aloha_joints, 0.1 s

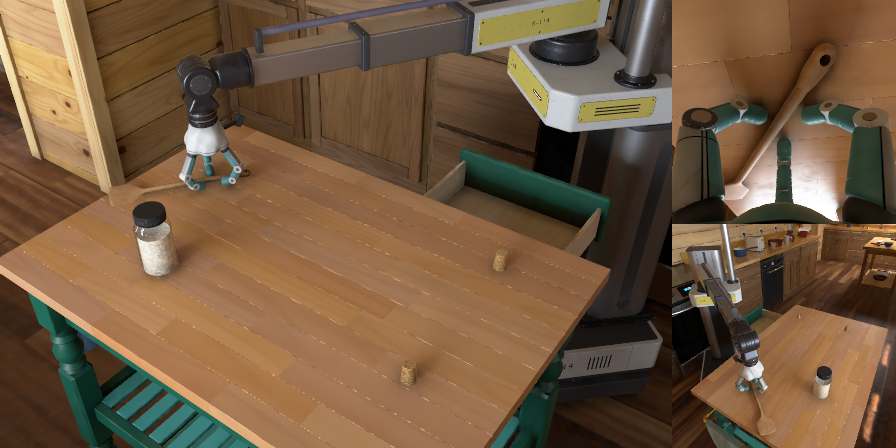R joints -14 216 216 0 -90 -84, 894 210 901, -1 0 -100, -15 99 0, 41, tips 0 -29 133, 25 14 133, -25 14 133. Torso joints 667. Camera 799 1568 1791, -10 -79 -60, -99 14 -2
[-0.244, 0.216, 0.216, -0.001, -1.576, -1.473, 0.29, 0.000, -0.029, 0.133, 0.025, 0.014, 0.133, -0.025, 0.014, 0.133, 0.667]

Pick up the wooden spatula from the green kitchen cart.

[-0.244, 0.216, 0.216, -0.001, -1.577, -1.473, 0.29, 0.000, -0.029, 0.132, 0.025, 0.015, 0.133, -0.025, 0.015, 0.133, 0.662]
